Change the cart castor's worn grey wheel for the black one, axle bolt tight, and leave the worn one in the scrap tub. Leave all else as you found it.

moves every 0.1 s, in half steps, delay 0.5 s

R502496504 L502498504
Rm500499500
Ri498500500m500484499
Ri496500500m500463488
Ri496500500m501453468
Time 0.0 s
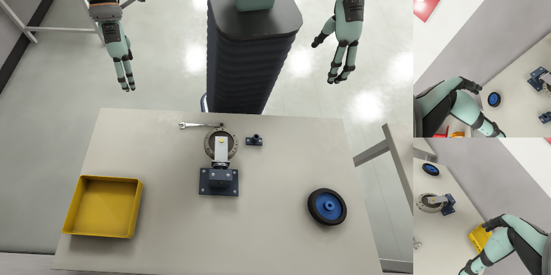C564 R455602345500600500514500401080t513490603i518589604m503590605e448504417 L563582332500600500486500599081t513510603i518411604m503410605e632551374

Ri497500500m502464463
Rm501483472
hold
Rm500498494
Rm500500496
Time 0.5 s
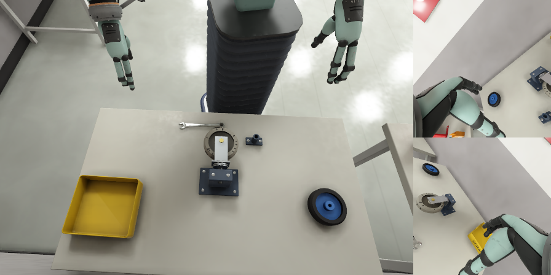C564 R455602345500600500514500401078t513490603i516589604m503572603e448504417 L563582333500600500486500599081t513510603i518411604m503410605e631551374

B500496499
B499485496
L498496501 B498471493
B497458491
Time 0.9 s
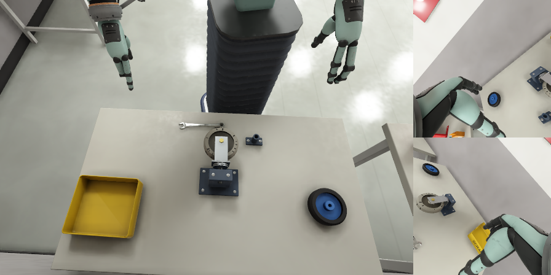C564 R455602345500600500513500401060t513490603i513589604m505537566e448504417 L563582333500600500486500599081t513510603i518411604m503410605e631551374

B496450489
B496446487
B496446487
B496451488
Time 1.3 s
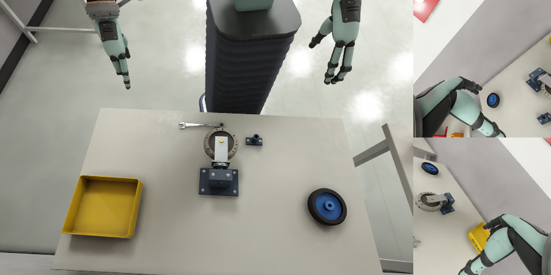C564 R452601346499600500513500401061t513489603i513589604m505537563e445504417 L560582332499600500487500599081t513510603i518411604m503410605e628551374

B497461491
B498473494
B499487497
hold
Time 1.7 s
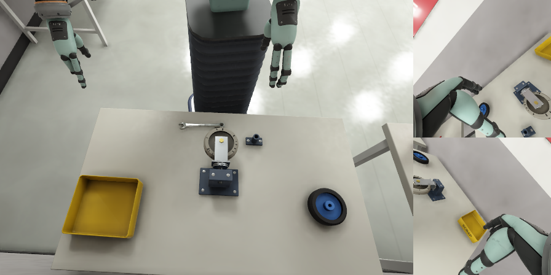C564 R423603348501600500509500400061t513489603i513589604m505537563e423504420 L530582330501600500491500600081t513510603i518411604m503410605e604551370

hold
hold
hold
hold
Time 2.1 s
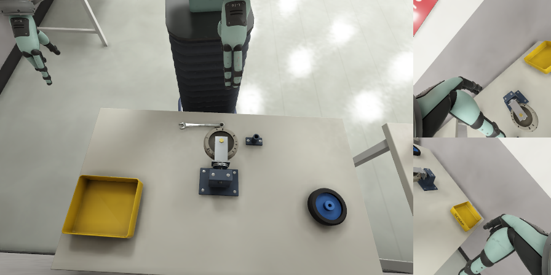C564 R405603351501600500507500400061t513489603i513589604m505537563e406503422 L512582330501600500493500600081t513510603i518411604m503410605e586551368

hold
hold
hold
hold
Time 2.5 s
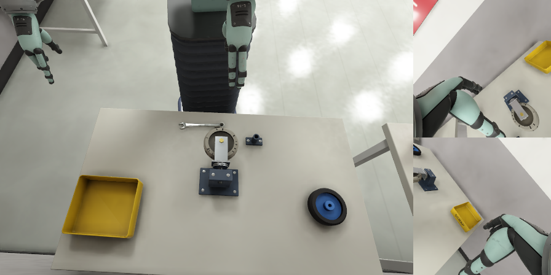C564 R407602351500600500507500400061t513489603i513589604m505537563e405504422 L514582330500600500493500600081t513510603i518411604m503410605e585551367

hold
R501504502e498508496 L501504502e500488500
R499520503e499522494 L498520501e503478503
R499536503e499536494 L499536503e505486502
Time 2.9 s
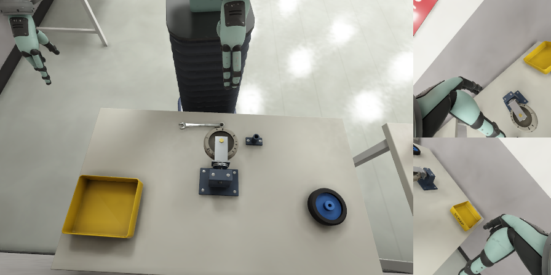C564 R405603351501600500507500400061t513489603i513589604m505537563e404504422 L512582330500600500493500600081t513510603i518411604m503410605e584551367

R501546502500500500500e495548493 L501546502e503498501
R503550501e491552495 L504548500e502506499
R504544500e498546495 L504542500e501512497
R503538503e503542497 L503538503e498516496
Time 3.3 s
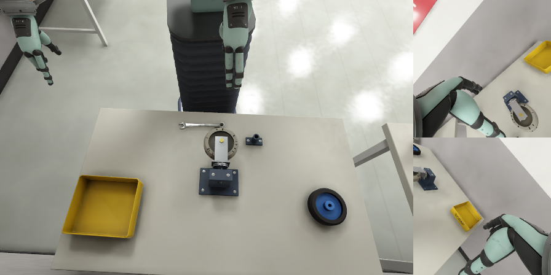C564 R406604351500600500507500400061t513489603i513589604m505537563e404504422 L513584330500600500493500600081t513510603i518411604m503410605e584550368

R502538504e501542497 L502538505e497514497
R502534504e504540498 L501534506e497510497
R502524504e513532501 L500522504e496504500
R502508504e514518502 L502508504e495492504
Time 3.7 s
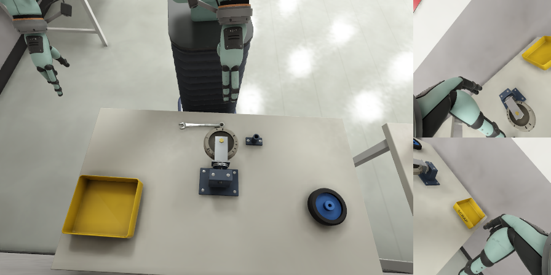C564 R406615350501600501507501400061t513489603i513589604m505537563e402515422 L513595330500600500493500600081t513510603i518411604m503410605e585549368

Le498488505
R502494505
L502496505
hold
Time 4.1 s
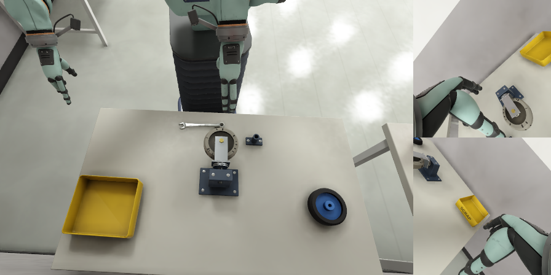C564 R406623350500600501507501400061t513489603i513589604m505537563e402524422 L513603330500600500493500600081t513510603i518411604m503410605e585552367

hold
R502498499497502499500
R500500496497506497500 L503500501
R499502492493512494500
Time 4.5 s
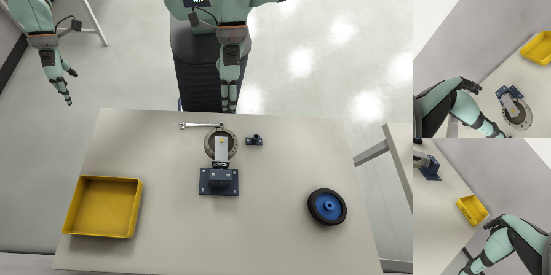C564 R406624351500600500507500400061t513489603i513589604m505537563e405526423 L513604330500600500493500600081t513510603i518411604m503410605e585550368

R498508486489520490500
R499514478485526487500
R506520473486532482500
R518528470488536477500e429584498
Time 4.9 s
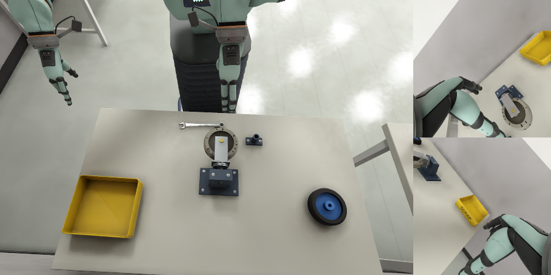C564 R406624350501600499505499400061t513489603i513589604m505537563e404526423 L513604330500600500493500600081t513510603i518411604m503410605e585550368

R534538468493536475500e427604488
R556546469499534474500e435616467
R581548471505530476500
R605546475511522480500e470626426
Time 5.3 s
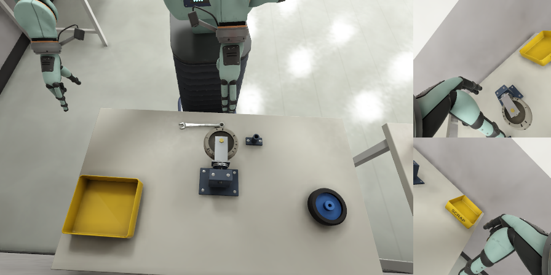C564 R405627346509599490488491401061t513489603i513589604m505537563e395533425 L513604330500600500493500600081t513510603i518411604m503410605e585550368

R629540485515512485500e495622404
R650526493518500492500e518610387
R658512507518490501500e544592376
R657498518513480510500e568570372
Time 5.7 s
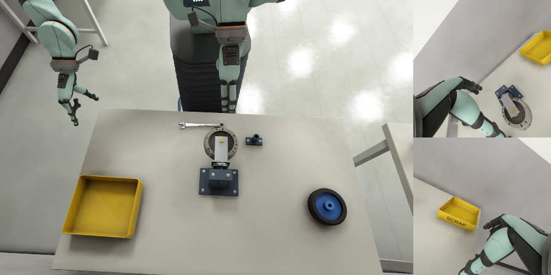C564 R415637338525595483461494408061t513489603i513589604m505537563e381554422 L513604330500600500493500600081t513510603i518411604m503410605e585550368

R650482528507472516500
R635472534501468522500
R619466537495466524500
R602464538489466525500e602504420
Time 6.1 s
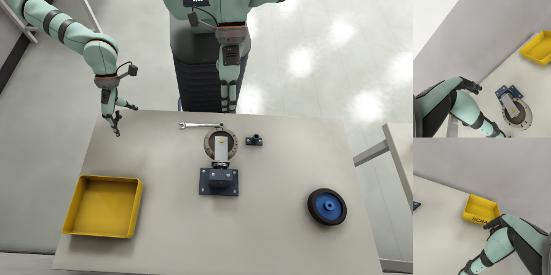C564 R445645335533594493455509411061t513489603i513589604m505537563e379580402 L513604330500600500493500600081t513510603i518411604m503410605e585550368

R583464535486468524500e595498438
R566468530487472521500e580492454
R550474524488478516500e565492469
R534480518491484510500e544496481
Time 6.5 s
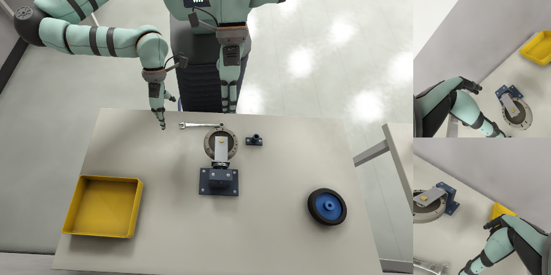C564 R476641341520598503473508404061t513489603i513589604m505537563e396592374 L513604330500600500493500600081t513510603i518411604m503410605e585550368

R518488512495492504500
hold
hold
R499496503500500500500
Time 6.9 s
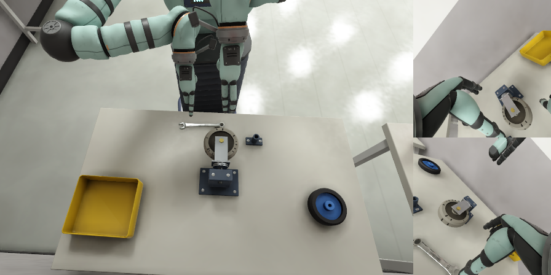C564 R493635347503600496496496400061t513489603i513589604m505537563e417591359 L513604330500600500493500600081t513510603i518411604m503410605e584550368

hold
R501508502t500504501i500497501 L504502500500504500500t500497501i500503501m500504500
R501540502t500508501i500492500 L517516490498518501500t500491501i500509501m500509500
R501570502t500511497i500489497 L531528480496532502500t500488501i500511501m500512500
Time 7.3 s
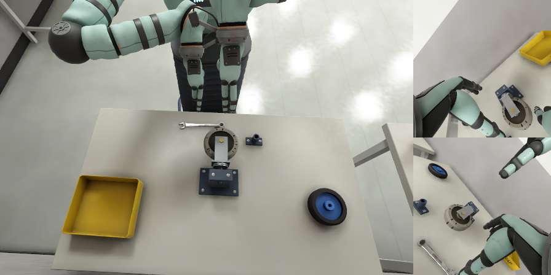C564 R496633348500600493501493400061t513489603i513589604m505537563e424589356 L513604330500600500493500600081t513510603i518411604m503410605e585550368

R502586504t500512491i500488491 L537532475496538502500t500488500i500512500m500512500
R502590504t500512487i500488487 L537532475496538502500t500489500i500510500m500512500
R502590504t500510489i500490490 L536532478497536503500t500489500i500511500m500512500
R500586504t500511494i500490495 L534532478497536503500t500497500i500501500m500501500
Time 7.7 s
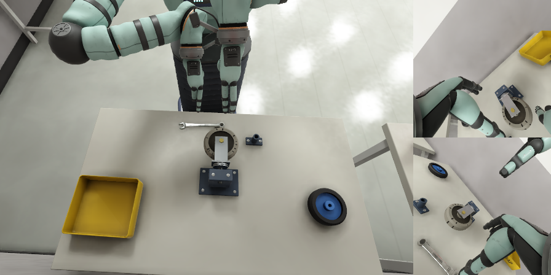C564 R496635348500600493501493400058t513491604i513587604m505537563e424590356 L514605330500600500496500600081t513509604i518413605m503413605e585551368

R498572505t501510497i501491498 L536534478496536502500t500487499i500507500m500503500
R500550504t501506499i501495500 L535534476496538502500t500498500i500503500m500503500
R501524502i501495500 L533532477496538502500t500496500i500504500m500505500
L535534476496536502500t500497500i500503500m500502500
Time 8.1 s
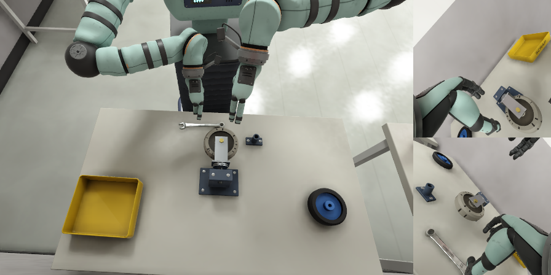C564 R496655348500600493501493400034t513507595i513570594m505537563e423605360 L521613324499600498524502597054t513494605i518427606m504428605e598563368

L535532476496536502500t501482497i500512498m500505499
Rt500502500 L534532478496538502500t500500499i500502500m500501500
Rt500503500 L534532478496538502500t500504500m500501500
Rt500503500 L533534477496538502500
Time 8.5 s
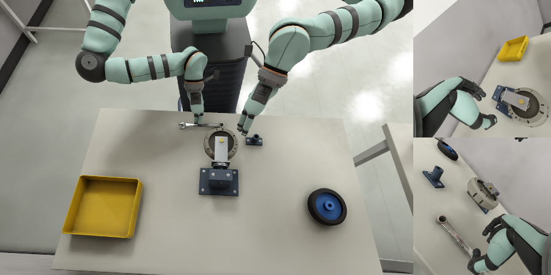C564 R496669349500600493502493400019t514517591i514561592m505537563e423616364 L529621318496600497550505586040t513486604i518434606m504432605e608575372

Rt500501499i500496499 L533534477496536500500
Rt500499500i500499500 L529528481496532500500
Rt501500500i500501500 L516514491496518502500
Rt500501500i500501500 L502502499498506501500
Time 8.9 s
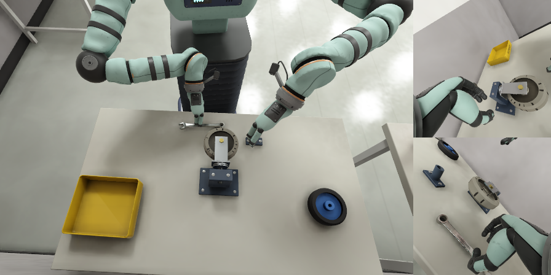C564 R496669349500600493501493400016t514518591i514558592m505537563e423616364 L536629312493600496572507569028t513479603i518440605m504436605e614583375

L499496503
hold
hold
hold
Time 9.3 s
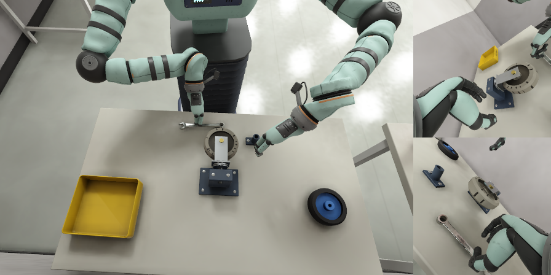C564 R496669349500600493501493400014t514520590i514556591m505537562e423616364 L543636307491600496587510549036t513485604i518437606m504436605e614591376

R499496503 L497494503
hold
hold
R497518499
R498540496499502498500
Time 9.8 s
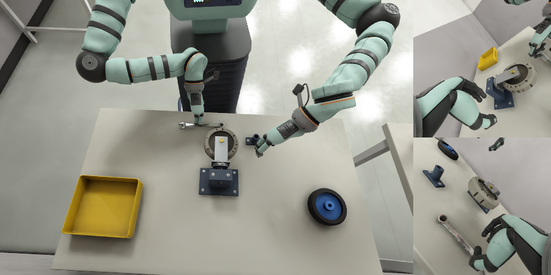C564 R496669349500600493501493400013t514521590i514557591m505537562e423616364 L543636307491599495587510548036t513485604i518437606m504436605e614592376

R499540498
R500530500498502501500e508508503
R501520502
R499512503500500500500
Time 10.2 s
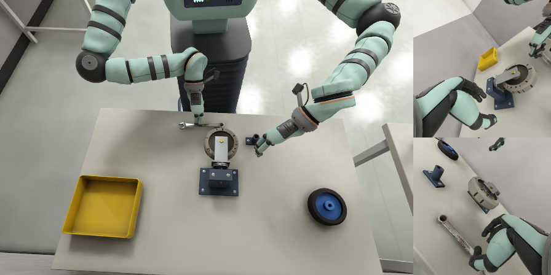C564 R496670349500600493501493400013t514521590i514557591m505537562e422616364 L543636307491599495587510548036t513485604i518437606m504436605e614592376

R499506503
hold
R499498503
hold
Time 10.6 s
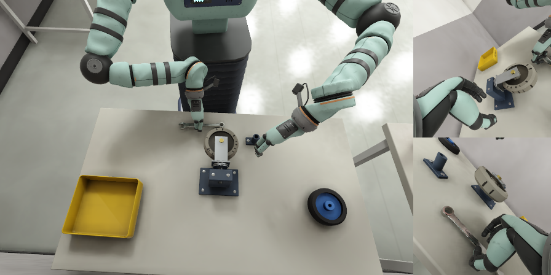C564 R496678348500600492500492400013t514521590i514557591m505537562e423620366 L543635307491599495587510548036t513485604i518437606m504436605e614592376

Rt500502500i500497500
Rt500505500i500495500
hold
Ri501495500
Ri501495500
Rt501502500i501495500
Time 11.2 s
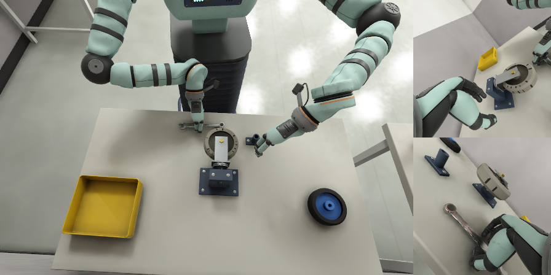C564 R496680348500600492500492400013t514521590i514557591m505537562e424620366 L543636307491599495587510548036t513485604i518437606m504436605e613592376

Ri500495500
Rt500499500i499500500
Rt500500499i500498498m500500499
Rt500502499i501497498m501500497
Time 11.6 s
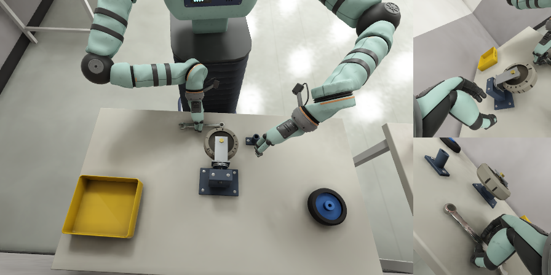C564 R496680348500600492500492400006t514526590i515552592m505537562e424620366 L543636307491599495587510548036t513485604i518437606m504436605e613592376

hold
Rt500504499i500496499m500500497
Rm500500497
hold
Rm500500497
hold
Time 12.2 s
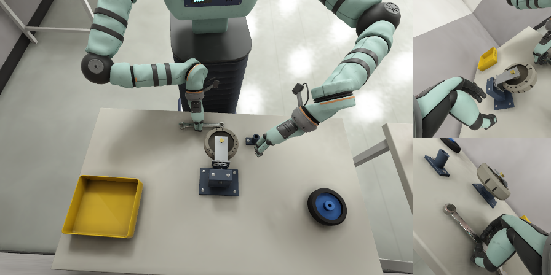C564 R496680348500600492500492400004t515526590i515549591m505537561e424620366 L543636307491599495587510548036t513485604i518437606m504436605e613592376

R499492503
R499482503
R500474500t501505498i501495498m500501499
R500468500
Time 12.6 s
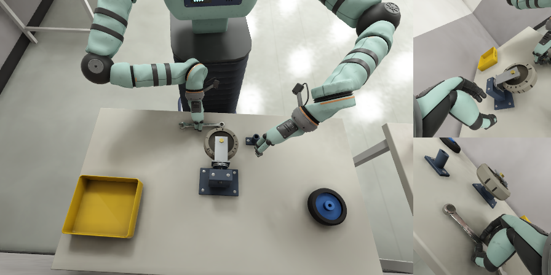C564 R496680348500600492500492400003t514526590i515548592m505537557e424620366 L543636307491599495587510548036t513485604i518437606m504436605e613592376

R499456503
R499448503t500505498m500500498e497476488
R501464502
hold
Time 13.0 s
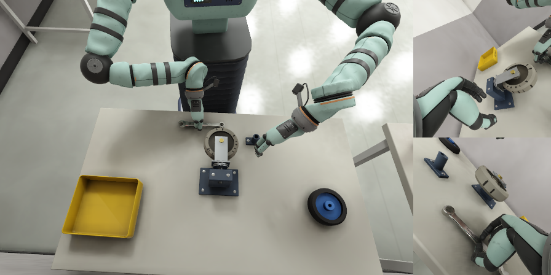C564 R496677348500600492500492400003t514526590i515548592m505537555e423620366 L543636307491599495587510548036t513485604i518437606m504436605e613592376

hold
hold
R499476503501484497500
R498454501502468495500
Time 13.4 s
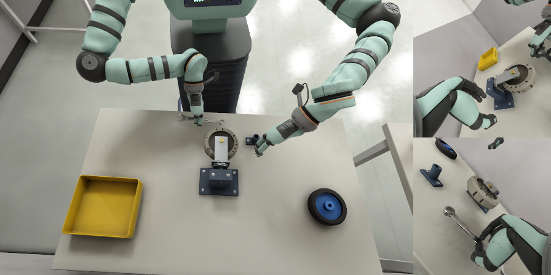C564 R496669348500600492500492400003t515527590i515548592m505538554e422616365 L543636307491599495587510548036t513485604i518437606m504436605e613592376

R496448502501464493500
R497448503501464493500
R501450502501464493500
R503452501501464493500e461442506
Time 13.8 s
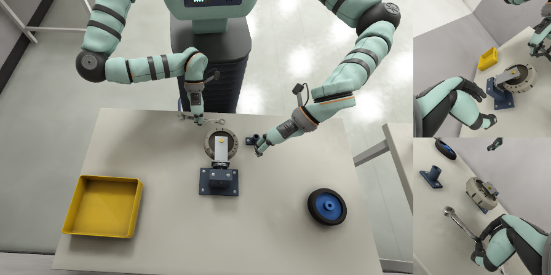C564 R496668348500600493502493400003t515527590i515548592m505537553e423616364 L543636307491599495587510548036t513485604i518437606m504436605e613592376

R504454498501464493500
R508458499502464495500
R514464496502464495500t499505498i501494496
R519470494503464492500
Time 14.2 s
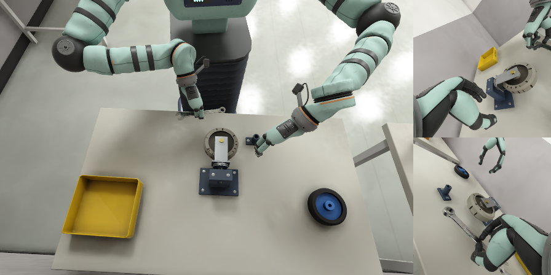C564 R496657348507600494528493404003t515527590i515548592m505537553e414605364 L543636307491599495587510548036t513485604i518437606m504436605e614592376

R525476493503462492500
R530480493501464493500
R534486492501464493500
R539492489502464495500
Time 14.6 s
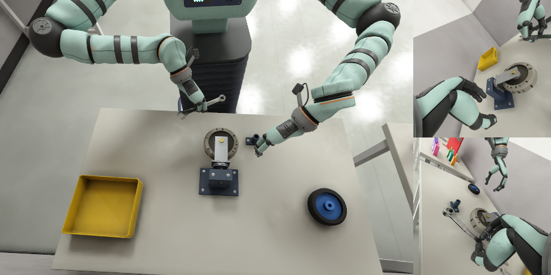C564 R498648348513599498553492416003t515527590i515548592m505537553e406593366 L543636307491599495587510548036t513485604i518437606m504436605e613592376

R543496490502464495500
R546498491501462493500
R545502489501462493500
R543508488501466493500
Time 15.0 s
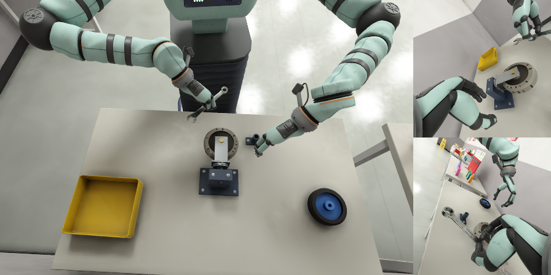C564 R504644346518598504574489434003t515527590i515548592m505537553e406588366 L543636307491599495587510548036t513485604i518437606m504436605e613592376

R532526493499474494500
R519538498498484496500
R507526501
hold
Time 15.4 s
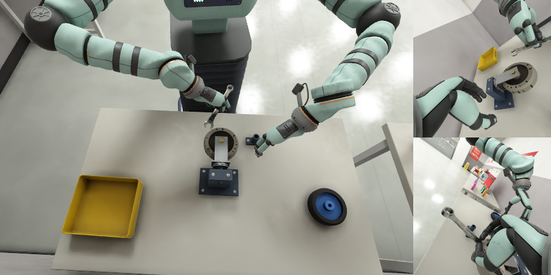C564 R513644343520597511589487457003t514527590i515548592m505537553e413583361 L543636307491599495587510548036t513485604i518437606m504436605e613592376

R500498504
hold
hold
hold
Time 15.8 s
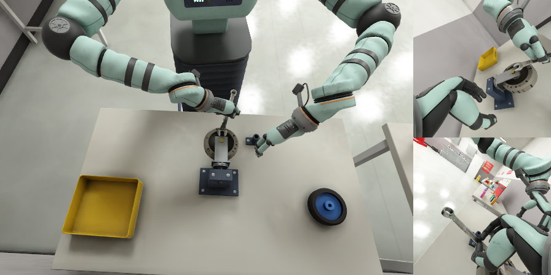C564 R520650341521597515595483472003t514527590i515548592m505537553e421587357 L543636307491599495587510548036t513485604i518437606m504436605e614592376

R498504501497506497500 L504498540500508500500
R499508498495510493500e498502501 L508498577500514500500
R500502500495506493500 L512498595500518500500
R499500498t499504499 L512498602500520500500
R499500494500500500500 L510500603500520500500e543488547
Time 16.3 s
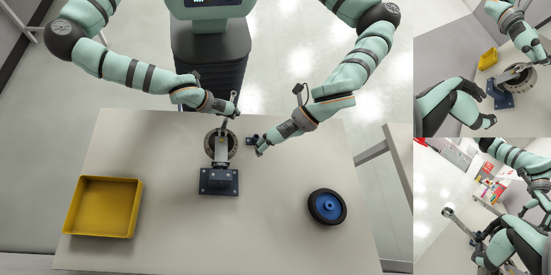C564 R520650341521597515595483472003t514527590i515548592m505537553e421588357 L543636307491599495587510548036t513485604i518437606m504436605e614592376

R499498492503500501500 L510500601502520499500
R499496492 L510500601502522499500
R500496489502500499500 L503500601503522501500
R499498487504500498500 L483504595503526501500
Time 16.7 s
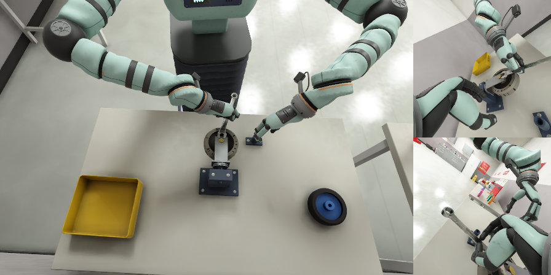C564 R520652340525596511593479469003t514527590i515548592m505537553e421588357 L545636320491599496591510540036t513485604i518437606m504436605e621592382

R497498488 L457508580502528499500
R497496493 L428514545502526499500
L412520513502522499500
L420532498502516499500
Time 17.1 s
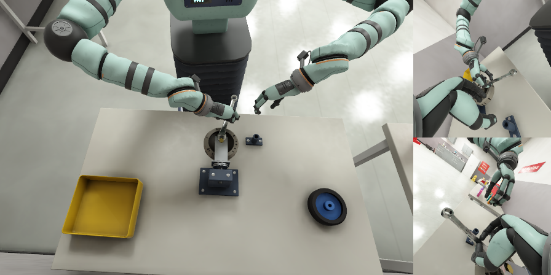C564 R520652338525596512593480469003t514527591i515548592m505537553e421589357 L547636342490599496596510525036t513485604i518437606m504436605e631589394

L442540493500512500500
L468538492
R502496504500500500500t501505498i500498500 L489532496
L498518501
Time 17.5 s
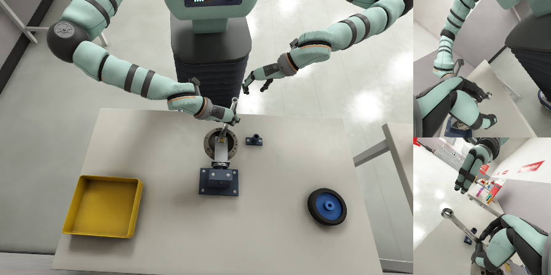C564 R520652336526596514593480468003t514527591i515548592m505537553e421590357 L542638358490599498599510509036t513485604i518437606m504436605e630591393

Ri500499501
Ri500499500
hold
Ri500499500 L503496501
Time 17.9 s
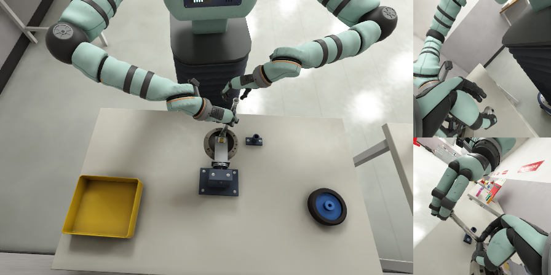C564 R520652335526596514593480468000t514528590i516543589m505537553e421590357 L526646357491600501600509497036t513485604i518437606m504436605e620600383

L508498499
L512498497
L508498499
hold
hold
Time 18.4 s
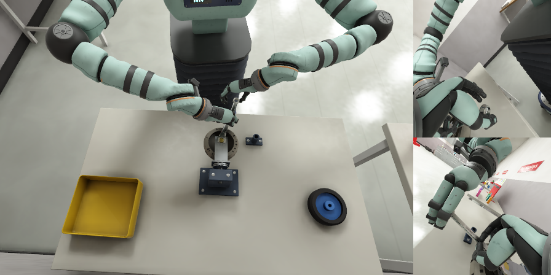C564 R519652336526596514593480468000t514529591i516542589m505537553e421590357 L526650357490600500599510497037t513485604i518437606m504436605e619602383

Lt500497500i500504500m500503500
Lt500495500i500506500m500505500
Li500506500m500505500
Lt500496500i500506500m500505500
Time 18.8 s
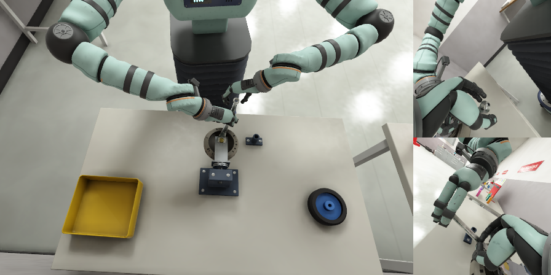C564 R520652336526596514593480468000t514529591i516541589m505537553e421590357 L527650356490600500599510497037t513485604i518437606m504436605e620601384

Lt500496500i500506500m500505500
Li500507500m500505500
Lt500497500i500507499m500505500
Lt500496500i500507499m500505500
Lt500501500i500506500m500505500
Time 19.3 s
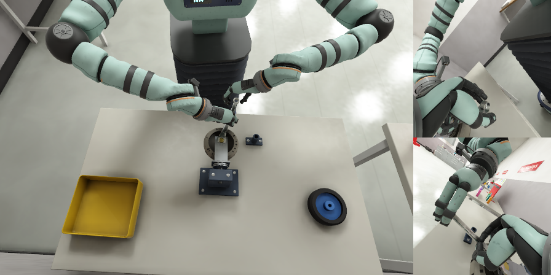C564 R520652336526596514593480468000t514529591i516541589m505537553e421590357 L527650356490600500599510497028t513482604i518442606m504440605e620601384

Li500501500m500505500
Li500499500m500505500
Lt500496500i500504499m500501500
Lt500494499i500506499m500500499
